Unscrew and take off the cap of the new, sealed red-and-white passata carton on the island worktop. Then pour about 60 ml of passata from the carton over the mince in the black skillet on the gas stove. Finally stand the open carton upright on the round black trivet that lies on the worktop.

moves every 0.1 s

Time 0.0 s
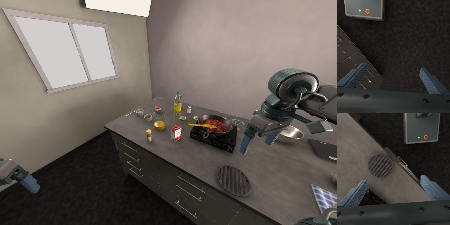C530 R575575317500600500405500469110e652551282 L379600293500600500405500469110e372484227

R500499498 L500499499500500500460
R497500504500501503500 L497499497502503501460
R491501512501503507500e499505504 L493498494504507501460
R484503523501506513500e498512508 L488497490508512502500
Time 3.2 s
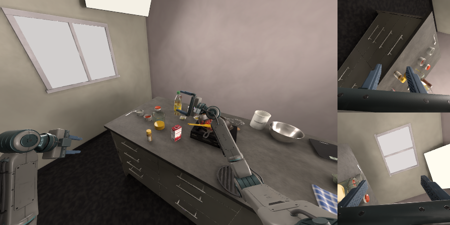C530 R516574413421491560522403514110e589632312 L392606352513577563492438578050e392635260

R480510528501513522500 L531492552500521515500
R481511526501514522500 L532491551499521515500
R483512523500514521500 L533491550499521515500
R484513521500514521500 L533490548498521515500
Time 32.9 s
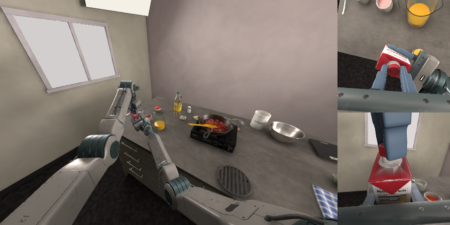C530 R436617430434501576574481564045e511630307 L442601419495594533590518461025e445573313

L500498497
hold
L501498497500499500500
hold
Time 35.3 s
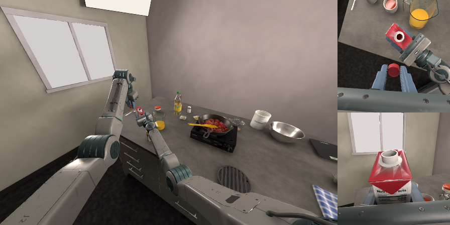C530 R442616445445494583583493555045e512622316 L441586413495594533593516466025e444573313

R511487519498510504500
R508485513498509503500
R508485512498509502500
R508484512499509503500
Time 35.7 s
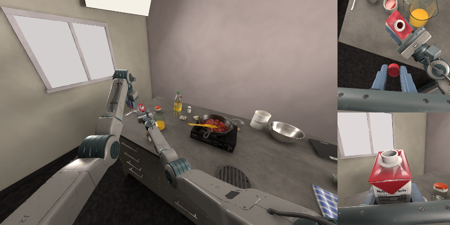C530 R445613451454494588589497546045e511617320 L441585413495594533593516467025e445574313

R510483511500509503500
R511482510500510503500
R512480509500510503500
R513481508499511503500
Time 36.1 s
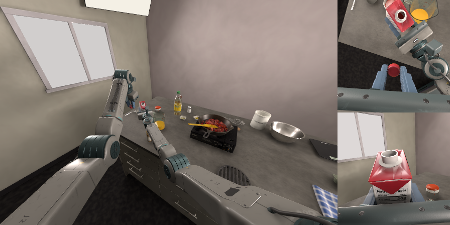C530 R448609456464493593593501537045e510612323 L441586413495594533593516466025e445574313

R519478508498513503500
R529475509497517503500
R542475509496521504500
R553477508495523504500
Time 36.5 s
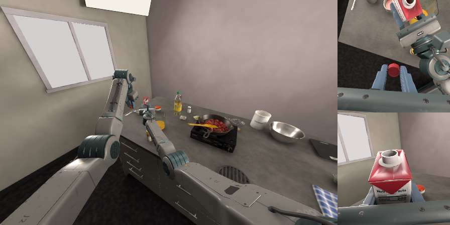C530 R457603460482495598598505519045e509609324 L441586413495594533593516466025e445574313

R562483504493524504500
R570490501491523504500
R576496497489522504500 L502505495
R579500494489520504500 L504518492500501499500
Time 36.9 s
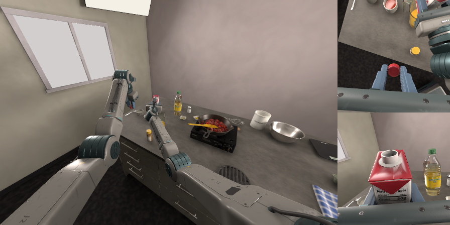C530 R478601461506505600599510493045e512612324 L441586413495594533593516466025e445574313

R579502492489518504500 L507536488499501497500
R579503491490517504500 L510551486499502496500
R579503490491516504500 L514561485498502495500
R579502489492516504500 L516566486498502495500
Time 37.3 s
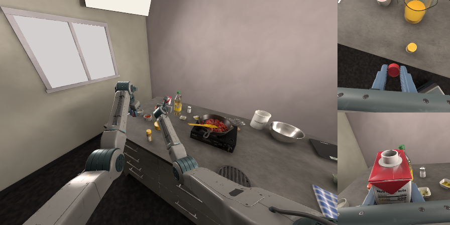C530 R503602458524517596596512474045e520618324 L444602409500595532593512464025e447587310

R579500488492515504500 L518567488498502495500
R579498487493515505500 L520567490498503495500
R578496486494516505500 L521566492498503495500
R578495486495517506500 L521567493498503495500
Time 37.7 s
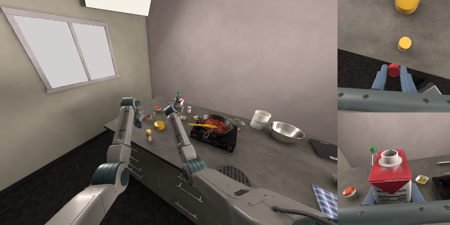C530 R527603455537527589589515458045e530622325 L450624407506596529592506461025e450600305

R578494485495517506500 L520567495499502495500
R578495485495517507500 L519567497499502495500
R577497484495517508500 L517566499499502496500
R576499484495517509500 L515564501
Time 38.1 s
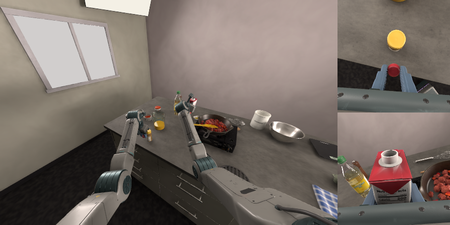C530 R551603450550535579579519442045e542623327 L456646407511596527591501459025e452606302

R575504483495517509500 L511556501
R574509482495516510500 L508544501
R568513482495514510500 L505531500
R559514482496512510500 L503522500
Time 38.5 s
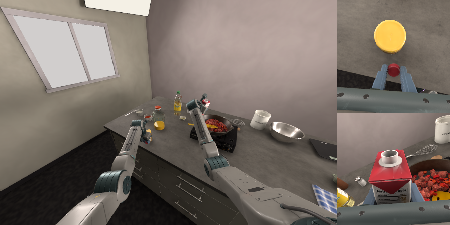C530 R574607445558546568566523428045e557622329 L459661408512596527591500459025e451607301

R543511486498509508500 L501514499
R525506490
hold
R502497497500501500500
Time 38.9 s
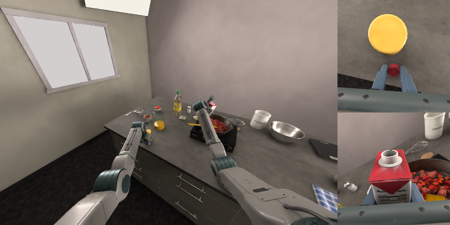C530 R583610443559550563560525424045e565622328 L459664408512596527591500459025e450606302

hold
hold
hold
hold
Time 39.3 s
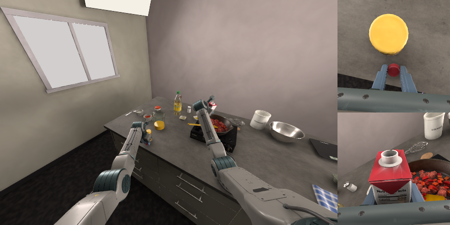C530 R583610443560550563560525424045e565622328 L459664408512596527591500459025e451606302

R498497498
R497497498 L498498498
hold
hold
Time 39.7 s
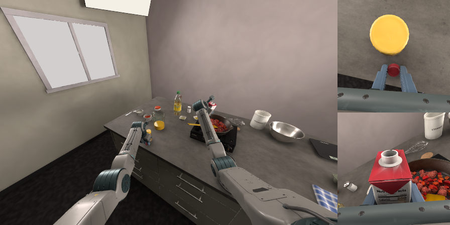C530 R583610443560550563560525424045e565622328 L459664409512596527591500459025e451605302

hold
hold
hold
L500500497
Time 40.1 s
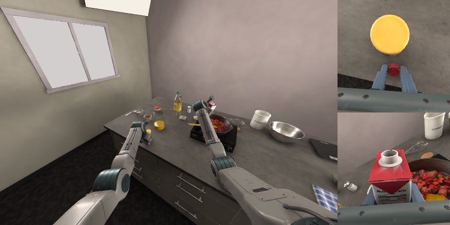C530 R583610443560550563560525424045e565622328 L459664409512596527591500459025e450605302

L500502497
L499504497
L499505497
L499506497
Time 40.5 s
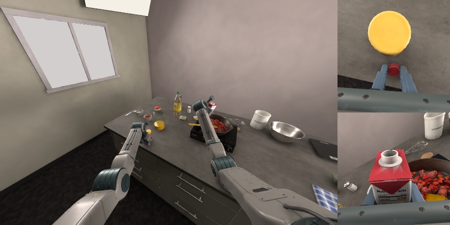C530 R583610443560550563560525424045e565622328 L459666409512596527591500459025e450605303

L499505497
L499498497
hold
hold
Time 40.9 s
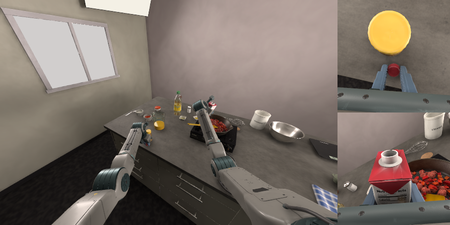C530 R583610443560550563560525424045e565622328 L459666409512596527591500459025e450605303

hold
hold
hold
R496497497501500505500 L500498496500500500525
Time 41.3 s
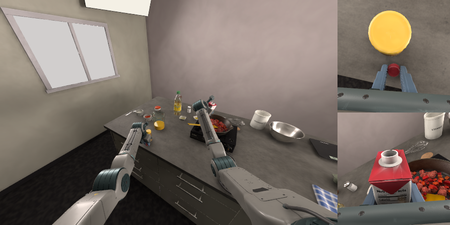C530 R583610443560550563560525424045e565622328 L459666409512596527591500459025e450605303

R492497498501500510500
R488498498502500517500
R486497499503500521500
R484497499503500524500
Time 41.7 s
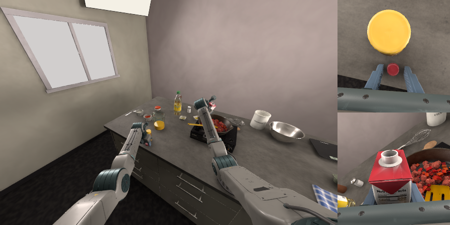C530 R580610443550558564554537424045e566621329 L459666408512596527591500459050e450605302

R484497500503500524500 L499496497
R485498499503500525500 L498493497
R486499499503500525500 L497489495
R486500499503500525500 L493481492
